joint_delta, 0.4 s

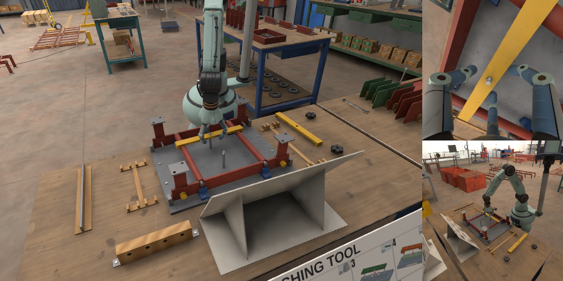R joints 24 19 119 0 42 -25, 333 -168 84, -13 0 -99, 99 1 -13, 64, tips 0 -40 147, 34 20 146, -34 20 147. Torso joints 279. Base. Camera 1143 -460 676, -76 28 -58, 37 93 -4

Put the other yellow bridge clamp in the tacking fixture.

R498469492501539511520t500490500i509505501m491505500
